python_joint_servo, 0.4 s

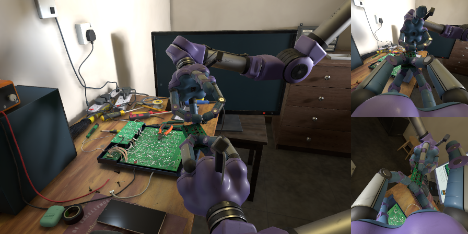R joints 31 8 73 115 -124 59, 648 -95 216, -1 89 -46, 100 -2 -6, 1, tips 0 -10 163, 121 0 174, 0 11 163, -121 0 174. L joints 43 0 33 130 -115 71, 682 -13 203, -6 -100 4, -69 7 72, 2, tips 0 10 177, 11 1 178, -1 -11 178, -11 0 177. Camera 805 399 506, -15 -87 -48, -98 18 -3
right.servo_j([0.545, 0.144, 1.282, 2.001, -2.159, 1.028])
right.gripper.move(0.001)
right.move_thumb(0.000, -0.010, 0.163)
right.move_index(0.121, 0.000, 0.174)
right.move_middle(0.000, 0.011, 0.163)
right.move_ring(-0.121, 0.000, 0.174)
left.servo_j([0.753, -0.006, 0.578, 2.260, -2.004, 1.238])
left.gripper.move(0.002)
left.move_thumb(0.000, 0.010, 0.177)
left.move_index(0.011, 0.001, 0.178)
left.move_middle(-0.001, -0.011, 0.178)
left.move_ring(-0.011, 0.000, 0.177)

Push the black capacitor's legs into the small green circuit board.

right.servo_j([0.548, 0.143, 1.275, 2.005, -2.169, 1.027])
right.gripper.move(0.000)
right.move_thumb(0.000, -0.006, 0.160)
right.move_index(0.122, 0.000, 0.174)
right.move_middle(-0.001, 0.006, 0.159)
left.gripper.move(0.000)
left.move_thumb(-0.006, -0.018, 0.155)
left.move_index(-0.019, -0.017, 0.154)
left.move_middle(0.007, 0.029, 0.143)
left.move_ring(0.020, 0.014, 0.153)
